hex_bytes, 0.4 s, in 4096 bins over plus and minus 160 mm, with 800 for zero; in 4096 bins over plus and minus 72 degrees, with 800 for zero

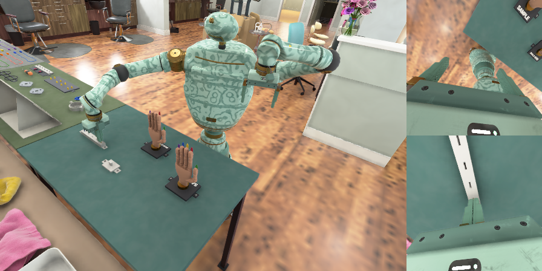R -464 708 912, 0 100 0, 60 0 80, 0. L 252 406 829, 1 100 0, -97 1 25, 110. Base. Camera 749, 4 58 81, 100 -7 0

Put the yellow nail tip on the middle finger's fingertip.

5F39644CF800800800FFF800800800800800800000800800800
